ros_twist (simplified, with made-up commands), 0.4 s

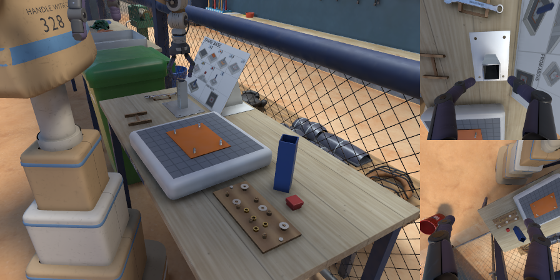R 322 -344 529, 0 0 -100, 0 100 0, 126, tips 0 -74 146, 0 74 147. L 314 527 161, 1 -1 -100, 85 52 0, 60, tips 0 41 146, 0 -35 146. Base. Camera 502 -813 599, -4 87 -50, 100 4 -1

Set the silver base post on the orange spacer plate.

right_twist: {linear: {x: 0.001, y: -0.001, z: -0.001}, angular: {x: 0.00, y: 0.00, z: 0.00}}
right_gripper: {position: 0.126}
right_thumb: {thumb_x: 0.000, thumb_y: 0.000, thumb_z: 0.000}
right_index: {index_x: 0.000, index_y: 0.000, index_z: 0.000}
left_twist: {linear: {x: -0.005, y: 0.019, z: 0.003}, angular: {x: 0.00, y: 0.00, z: 0.00}}
left_gripper: {position: 0.065}
left_thumb: {thumb_x: 0.000, thumb_y: 0.004, thumb_z: 0.000}
left_index: {index_x: 0.000, index_y: -0.014, index_z: 0.001}
cmd_vel: {linear: {x: 0.000, y: 0.000}, angular: {z: 0.000}}
